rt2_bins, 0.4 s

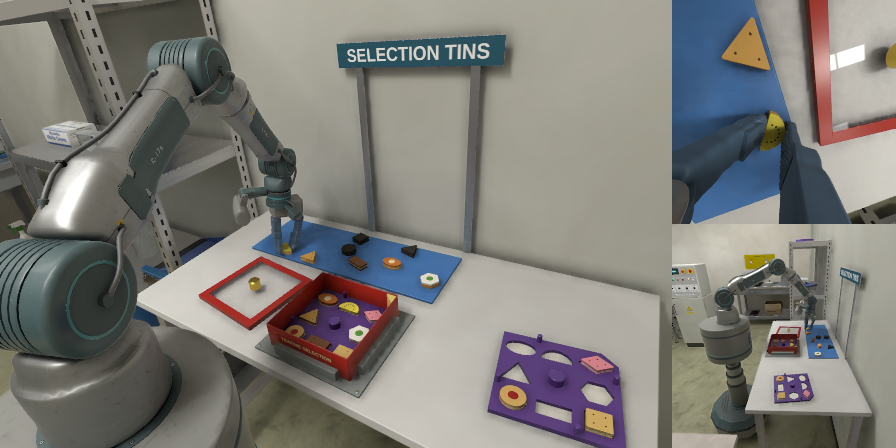R 648 111 23, -10 10 -99, -68 72 14, 23. Base. Camera -177 -444 611, 80 37 -48, 36 -93 -11

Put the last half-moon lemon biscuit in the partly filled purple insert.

0 127 125 142 128 129 126 201 128 128 128
